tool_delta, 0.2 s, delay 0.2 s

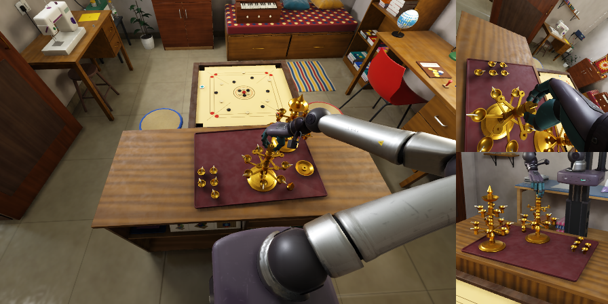R 175 653 493, -1 100 0, -80 0 60, 21, tips 15 29 124, 24 65 125, 5 65 125, -10 43 56, -22 42 51. Base. Head -6 54. Camera 1717, 0 81 58, 100 0 0

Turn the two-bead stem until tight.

R501501500501500465511t500495500i500505500m500505500r500500500l500500500 B500500500 E500500
